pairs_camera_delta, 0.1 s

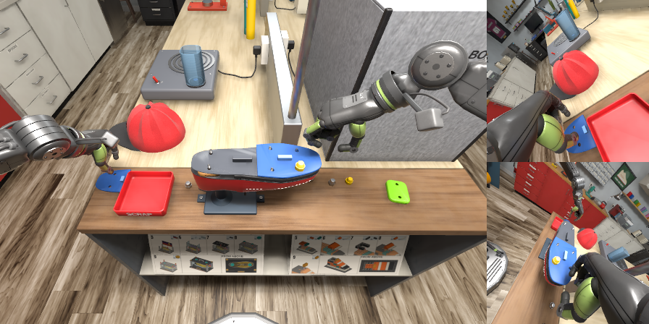R 181 -27 509, 0 64 77, -97 -18 15, 19, tips 17 24 107, 17 70 108, 6 44 74, -10 40 66, -21 39 60. L -349 1 637, -3 64 77, 5 77 -63, 20, tips 15 -23 124, 15 -71 126, 6 -43 74, -10 -40 66, -21 -39 60. Base. Head 0 50. Camera 1394, 0 -64 -77

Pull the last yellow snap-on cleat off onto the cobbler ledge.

R: position x=-44 y=+13 z=-15 rotation rx=-0.4 ry=-6.9 rz=-8.3 grip=+1 thumb thumb_x=+0 thumb_y=+0 thumb_z=+0 index index_x=+0 index_y=+0 index_z=+0 middle middle_x=+0 middle_y=+0 middle_z=+0 ring ring_x=+0 ring_y=+0 ring_z=+0 little little_x=+0 little_y=+0 little_z=-1 | L: position x=+0 y=+0 z=+0 grip=+1 thumb thumb_x=+0 thumb_y=+0 thumb_z=+0 index index_x=+0 index_y=+0 index_z=+0 middle middle_x=+0 middle_y=+0 middle_z=+0 ring ring_x=+0 ring_y=+0 ring_z=+0 little little_x=+0 little_y=+0 little_z=+0 | base forward=+0 left=+0 turn_left=+0.0
